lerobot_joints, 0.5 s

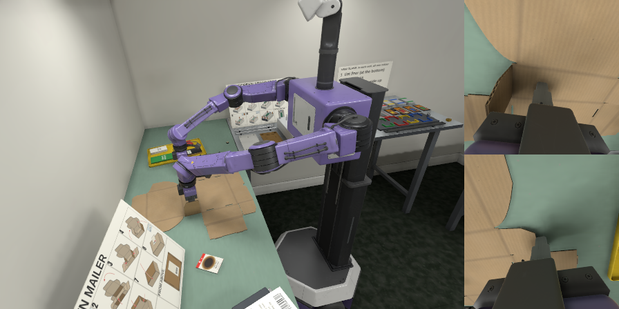R joints 89 22 61 48 -44 -79 38, 645 -234 823, -1 5 -100, 9 -99 -5, 0. L joints 84 2 68 42 -50 -77 64, 623 22 815, 1 -13 -99, 9 -99 14, 0. Torso joints 754. Base. Camera 554 898 1555, -12 -85 -51, -98 18 -7
{"right_j1.pos": 88.8, "right_j2.pos": 22.5, "right_j3.pos": 60.6, "right_j4.pos": 47.8, "right_j5.pos": -44.2, "right_j6.pos": -79.2, "right_j7.pos": 37.8, "right_grip.pos": 0, "left_j1.pos": 83.7, "left_j2.pos": 2.1, "left_j3.pos": 68.2, "left_j4.pos": 42.2, "left_j5.pos": -49.8, "left_j6.pos": -77.0, "left_j7.pos": 63.8, "left_grip.pos": 0, "t1.pos": 753.6, "forward.pos": 0.0, "left.pos": 0.0, "turn_left.pos": 0.0}

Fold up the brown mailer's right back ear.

{"right_j1.pos": 87.4, "right_j2.pos": 26.5, "right_j3.pos": 69.9, "right_j4.pos": 47.3, "right_j5.pos": -33.6, "right_j6.pos": -82.8, "right_j7.pos": 31.3, "right_grip.pos": 0, "left_j1.pos": 82.9, "left_j2.pos": 1.5, "left_j3.pos": 68.2, "left_j4.pos": 41.0, "left_j5.pos": -49.7, "left_j6.pos": -76.8, "left_j7.pos": 63.1, "left_grip.pos": 0, "t1.pos": 752.9, "forward.pos": 0.0, "left.pos": 0.0, "turn_left.pos": 0.0}
